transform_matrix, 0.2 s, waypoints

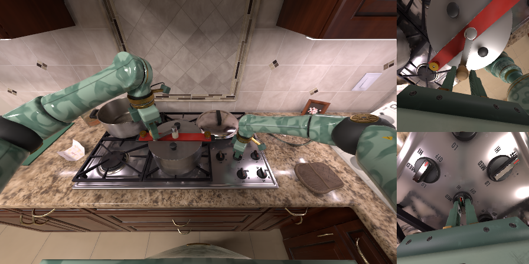R 513 -201 35, 0 1 -100, -86 51 0, 13. L 445 162 262, 0 0 -100, -81 -58 0, 31. Base. Head 0 45. Camera 111 1 597, 71 0 -71, 0 -100 0
right matrix: -0.511 -0.860 0.001 0.513 -0.860 0.511 0.006 -0.201 -0.006 0.003 -1.000 0.035; gripper: 0.013
left matrix: 0.584 -0.811 -0.002 0.445 -0.811 -0.584 -0.001 0.162 0.000 0.002 -1.000 0.262; gripper: 0.031
base: 0.000 0.000 0.000
head: 0.001 0.785

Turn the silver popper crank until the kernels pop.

right matrix: -0.517 -0.856 -0.002 0.515 -0.856 0.517 0.003 -0.204 -0.001 0.003 -1.000 0.036; gripper: 0.000
left matrix: 0.849 -0.528 0.001 0.425 -0.528 -0.849 -0.002 0.139 0.002 0.001 -1.000 0.262
head: 0.005 0.785
